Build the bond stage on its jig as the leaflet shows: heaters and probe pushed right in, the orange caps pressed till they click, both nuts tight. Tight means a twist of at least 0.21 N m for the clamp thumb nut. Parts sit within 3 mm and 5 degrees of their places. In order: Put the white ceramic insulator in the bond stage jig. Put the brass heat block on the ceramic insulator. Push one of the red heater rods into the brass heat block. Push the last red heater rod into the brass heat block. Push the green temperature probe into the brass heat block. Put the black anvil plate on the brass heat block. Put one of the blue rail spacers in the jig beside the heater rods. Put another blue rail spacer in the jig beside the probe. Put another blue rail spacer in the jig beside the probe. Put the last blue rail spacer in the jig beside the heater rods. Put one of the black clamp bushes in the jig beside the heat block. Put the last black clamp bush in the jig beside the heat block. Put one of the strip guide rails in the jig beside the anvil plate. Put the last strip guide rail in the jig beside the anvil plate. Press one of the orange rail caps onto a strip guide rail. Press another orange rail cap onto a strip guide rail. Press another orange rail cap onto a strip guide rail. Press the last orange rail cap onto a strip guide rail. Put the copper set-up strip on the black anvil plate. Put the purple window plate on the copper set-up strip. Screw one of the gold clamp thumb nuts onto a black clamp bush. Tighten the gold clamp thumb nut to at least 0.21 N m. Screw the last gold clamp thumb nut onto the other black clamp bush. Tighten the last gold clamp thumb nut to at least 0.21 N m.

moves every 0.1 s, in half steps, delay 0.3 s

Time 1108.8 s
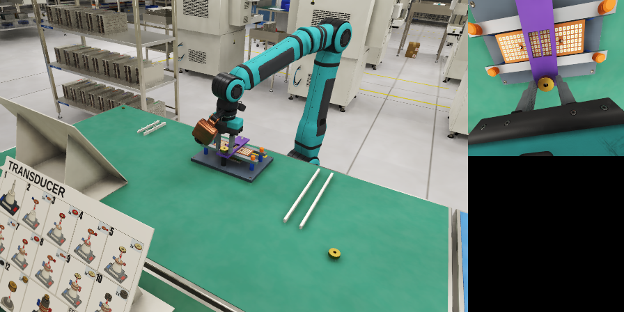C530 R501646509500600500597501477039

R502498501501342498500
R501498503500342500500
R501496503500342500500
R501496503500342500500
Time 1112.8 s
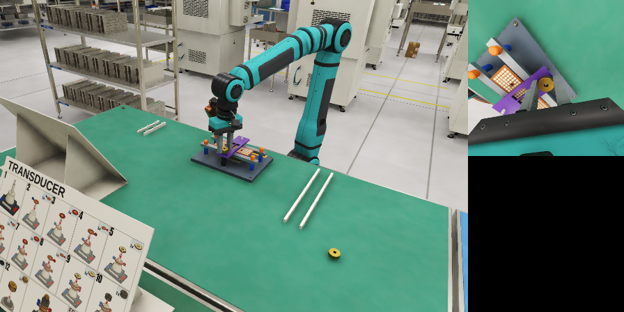C530 R501646509500600500408500462029

R502498501500614500500
hold
hold
hold
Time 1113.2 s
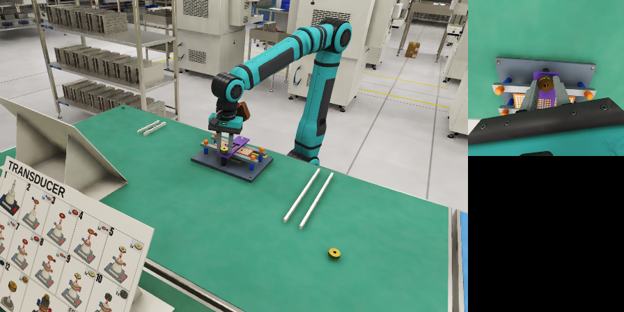C530 R501646509500600500409500541029

hold
hold
R502498501499454502515
R502498501500408500510
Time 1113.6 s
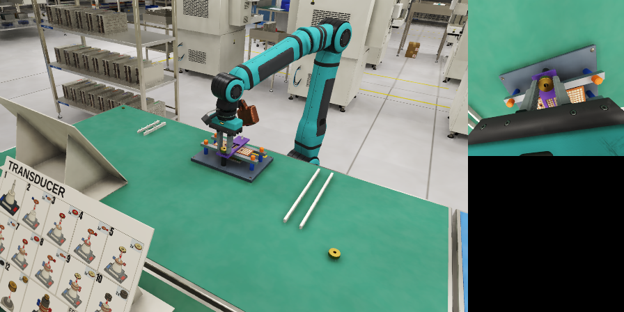C530 R501646509500600500419500558029

R502498501500368500500
R501498503500352500500
R501498503500346500500
R503496504499344502500
